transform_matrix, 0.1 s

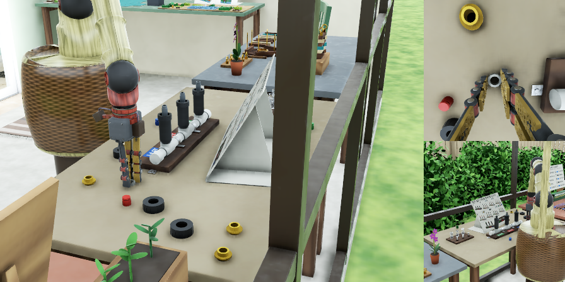R 329 -592 22, 0 -1 -100, 27 96 -1, 24. Base. Camera 651 -1793 633, -8 92 -38, 100 8 -1
matrix: -0.963 0.269 -0.001 0.329 0.269 0.963 -0.006 -0.592 -0.001 -0.006 -1.000 0.022; gripper: 0.024
base: 0.000 0.000 0.000

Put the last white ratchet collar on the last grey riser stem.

matrix: -0.963 0.269 -0.001 0.329 0.269 0.963 -0.006 -0.591 -0.001 -0.006 -1.000 0.025; gripper: 0.014
